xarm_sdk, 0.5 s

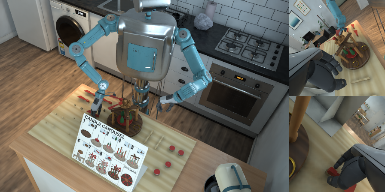R 442 -210 935, 0 0 -100, 96 -29 0, 14, tips 15 26 124, 15 67 125, 6 43 74. L 478 237 1180, 0 0 -100, -10 100 0, 21, tips 16 -29 125, 24 -64 125, 7 -65 126. Base. Camera 1481 278 2264, -70 -12 -70, -24 97 8
right.set_servo_cartesian([442.5, -210.0, 935.0, -180.0, 0.1, 72.9])
right.set_gripper_position(121)
right.move_thumb(14.7, 26.4, 124.4)
right.move_index(15.2, 66.9, 125.2)
right.move_middle(6.3, 43.2, 73.8)
left.set_servo_cartesian([478.3, 236.9, 1180.4, 179.9, 0.0, -174.4])
left.set_gripper_position(182)
left.move_thumb(15.6, -29.0, 124.6)
left.move_index(23.7, -64.5, 125.0)
left.move_middle(6.7, -64.7, 125.7)
base.move(0.0, 0.0, 0.0)

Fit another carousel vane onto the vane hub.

right.set_servo_cartesian([442.3, -210.1, 934.9, -180.0, 0.1, 73.0])
right.set_gripper_position(26)
right.move_thumb(14.8, 35.1, 124.5)
right.move_index(15.2, 59.5, 125.3)
right.move_middle(6.2, 43.2, 73.6)
left.set_servo_cartesian([478.6, 237.0, 1180.4, 179.9, 0.0, -174.4])
left.set_gripper_position(181)
left.move_thumb(15.7, -28.5, 124.1)
left.move_index(23.7, -64.1, 125.0)
left.move_middle(6.7, -64.6, 125.7)
base.move(-0.1, 0.0, 0.0)
